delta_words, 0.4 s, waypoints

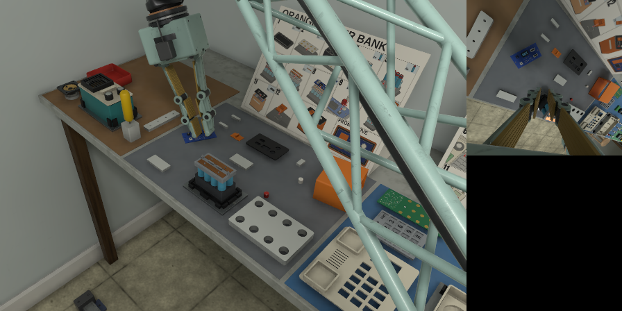R -68 544 769, 27 92 -30, 91 -34 -24, 21. Camera 643, 1 64 77, 100 -1 0

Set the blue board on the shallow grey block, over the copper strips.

R left 12 down 29 away 64 tipaway 18 cw 33 tipleft 4
